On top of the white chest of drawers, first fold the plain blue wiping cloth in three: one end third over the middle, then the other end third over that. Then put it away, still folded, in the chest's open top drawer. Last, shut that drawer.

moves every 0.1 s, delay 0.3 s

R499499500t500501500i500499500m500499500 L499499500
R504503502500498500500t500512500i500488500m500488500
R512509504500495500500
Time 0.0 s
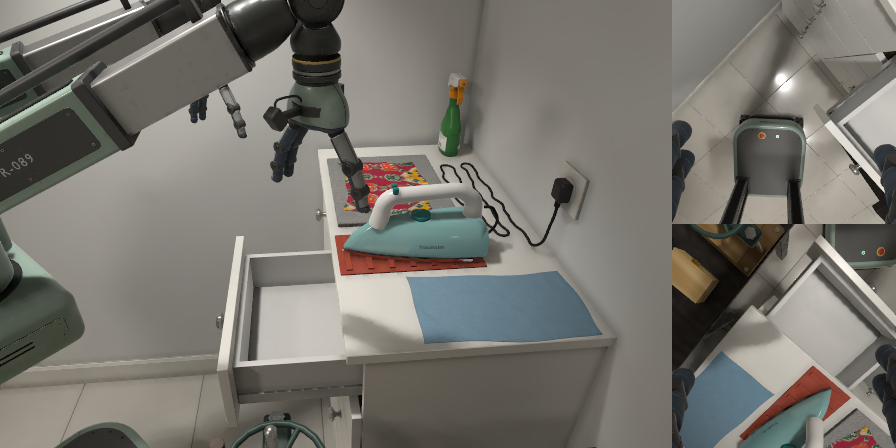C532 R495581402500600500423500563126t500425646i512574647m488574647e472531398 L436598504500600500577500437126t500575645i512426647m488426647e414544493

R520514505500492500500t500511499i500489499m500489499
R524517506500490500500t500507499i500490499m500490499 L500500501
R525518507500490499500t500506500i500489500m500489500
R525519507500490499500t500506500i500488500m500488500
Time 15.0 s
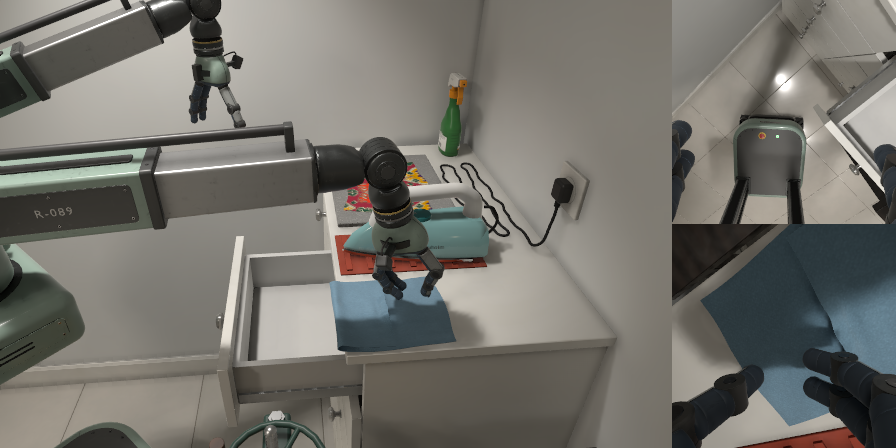C532 R533636412524597502412521542028t500477646i512522647m488522647e494577406 L436598504500600500577500437126t500575645i512426647m488426647e414544493

R509497501510562505500
R509498501510564504500
R509498501510564504500
R508498501509564504500
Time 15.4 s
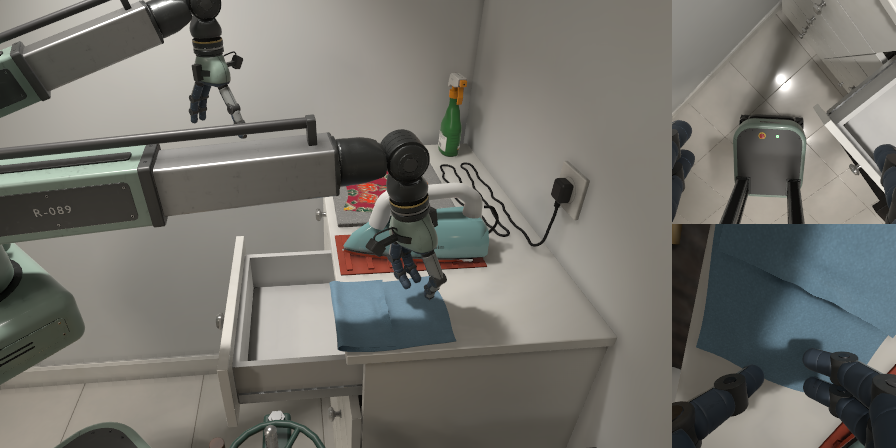C532 R537635413517599501463505593028t500477646i512522647m488522647e502575408 L436598504500600500577500437126t500575645i512426647m488426647e414544493

R508498501508564504500
R509498501507564504500
R509499501506564504500
R508499501505561503500
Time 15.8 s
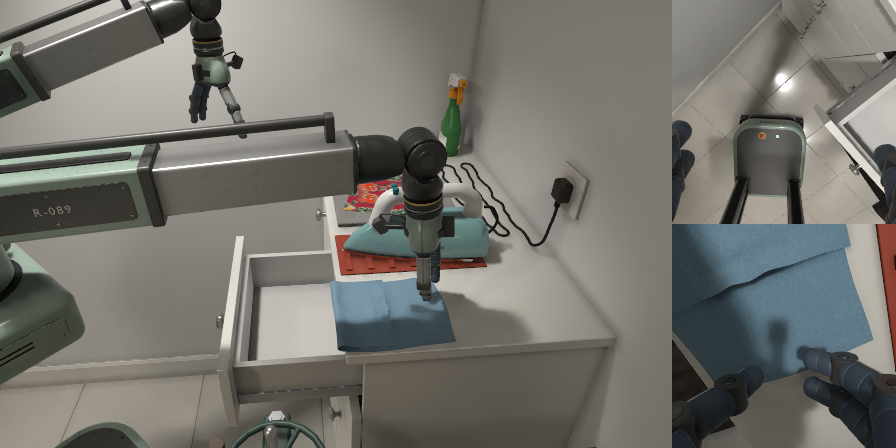C532 R540634413512599501540494591028t500477646i512522647m488522647e508574408 L436598504500600500577500437126t500575645i512426647m488426647e414544493

R506499501504552502500
R504498501503539502500
R502498501502522501500
hold
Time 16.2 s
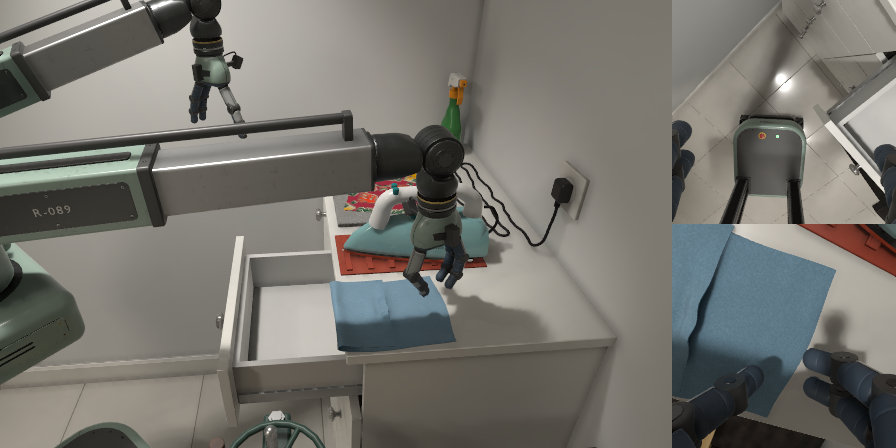C532 R543634413509600501589492544028t500477646i512522647m488522647e513574409 L436598504500600500577500437126t500575645i512426647m488426647e414544493

hold
hold
R499509500500501500500
R499518500
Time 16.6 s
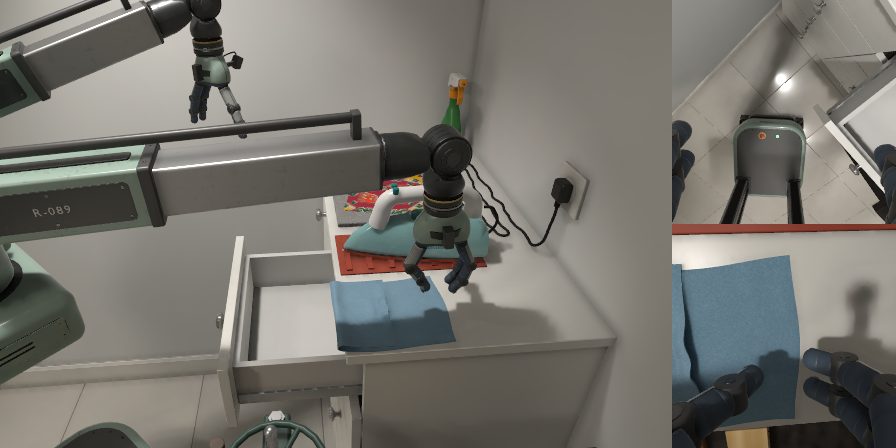C532 R544634413507600501599493510028t500477646i512522647m488522647e515574409 L436598504500600500577500437126t500575645i512426647m488426647e414544493

R499522500
R499518501
R499513501
R498511501
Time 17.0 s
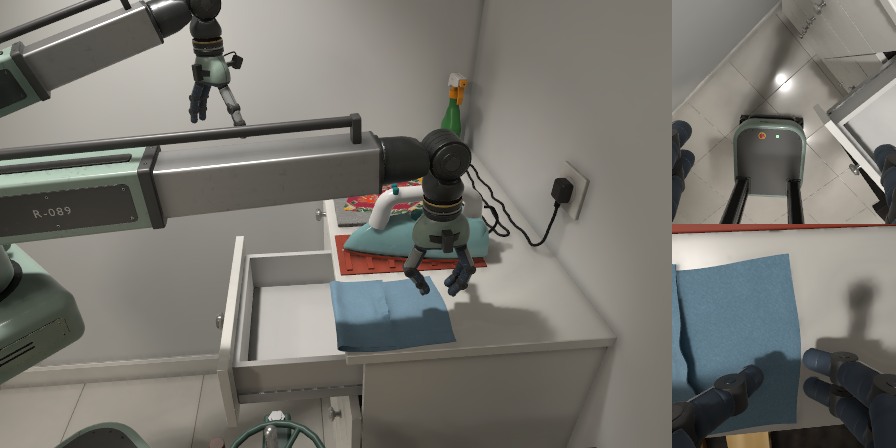C532 R544637413507600501599493510028t500477646i512522647m488522647e515577409 L436598504500600500577500437126t500575645i512426647m488426647e414544493

R498509500
R498505500500500501500
R496502500500500502500
R493502500500500503500
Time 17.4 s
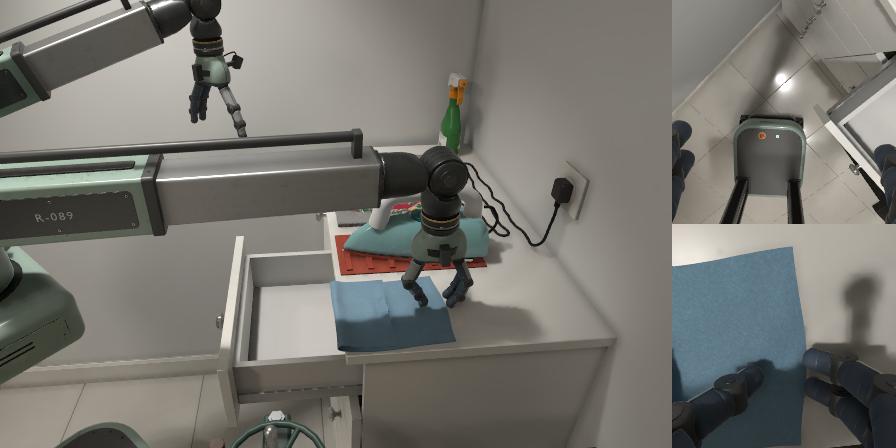C532 R544644413507600501599493510028t500477646i512522647m488522647e515583409 L436598504500600500577500437126t500575645i512426647m488426647e414544493

R490502499500500504500
R489502499499500505500
R492501500t500497501
hold
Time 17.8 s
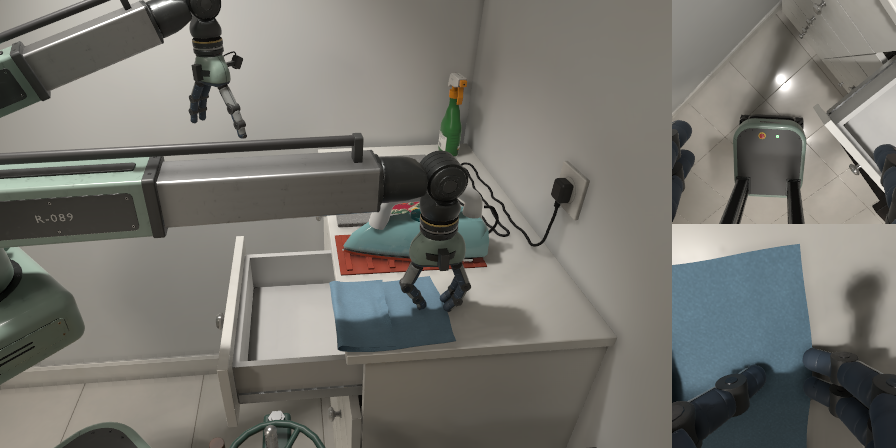C532 R542645413504600500599496510026t500479645i512522647m488522647e515583409 L436598504500600500577500437126t500575645i512426647m488426647e414544493

R498501501500500501500t500497501m500501500
hold
R499501500
Rt500497501i500501500
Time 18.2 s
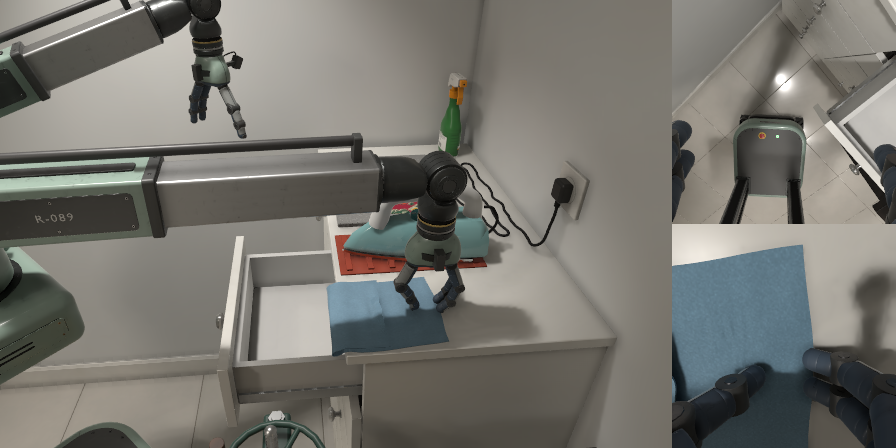C532 R540645413501600500600499510027t500478645i512521646m488522646e515583409 L436598504500600500577500437126t500575645i512426647m488426647e414544493

Rt500503501i500496501m500496501
Rt500504500m500496500
Rt500505500i500496500m500496500
Rt500506500i500495500m500495500
Rt500505500i500495500m500495500
Rt500505500
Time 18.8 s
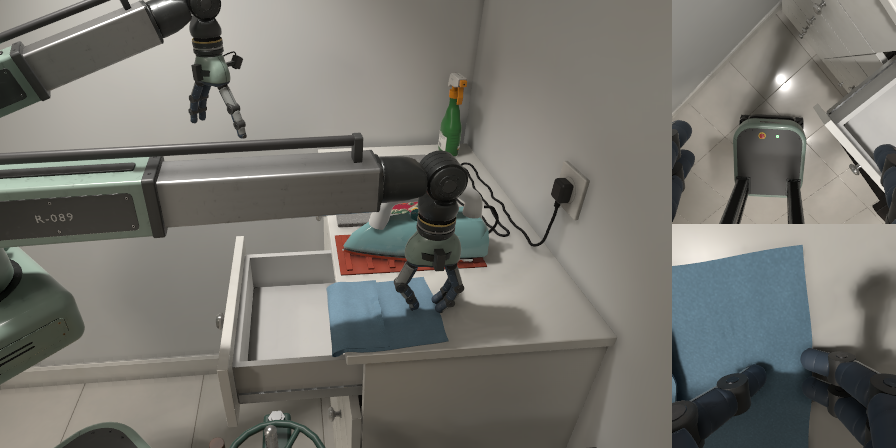C532 R540645413500600500600500510021t500480646i512518647m488519647e515583409 L436598504500600500577500437126t500575645i512426647m488426647e414544493

Rt500505500i500495500m500495500
Rt500505500i500495500m500495500
Rt500505500
Rt500505500i500496500m500495500
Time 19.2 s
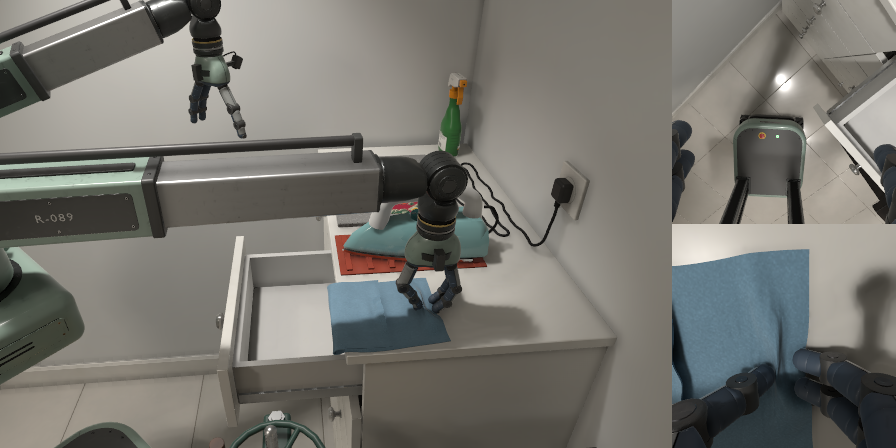C532 R540645413500600500600500510011t500486645i512513646m488514646e515583409 L436598504500600500577500437126t500575645i512426647m488426647e414544493

Rt500504500i500496500m500496500
Rt500504500i500496500m500496500
Rt500504500i500496500m500495500
Rt500505500i500495500
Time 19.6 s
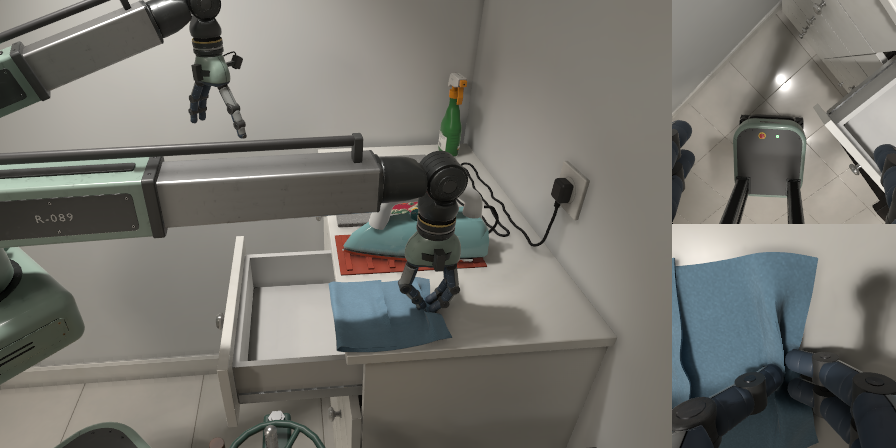C532 R540645413500600500600500510000t500492645i512509646m488509646e515583409 L436598504500600500577500437126t500575645i512426647m488426647e414544493

Rt500501500i500495500m500495500
Rt500500499i500494499m500494499
Rt500505498i500497498m500496498
Rt500509496i500495497m500495497
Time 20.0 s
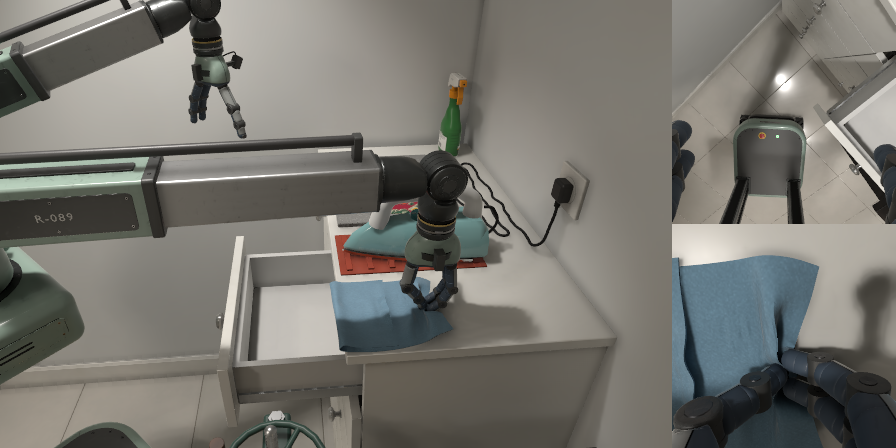C532 R540645413500600500600500510000t500494646i512507647m488506647e515583409 L436598504500600500577500437126t500575645i512426647m488426647e414544493

Rt500513495i500493496m500493496
hold
R499500501
R499492500
R497483500
